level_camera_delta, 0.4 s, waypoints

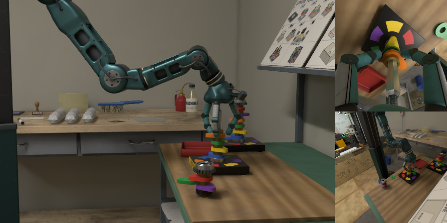R 161 236 1363, 0 100 0, -98 0 -21, 47, tips 0 -31 151, 28 16 152, -28 16 151. Base. Camera 1250, 0 13 99, 100 0 0

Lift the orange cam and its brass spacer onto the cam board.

R501502500500501501498t500501501i498499501m502499501 B500500500
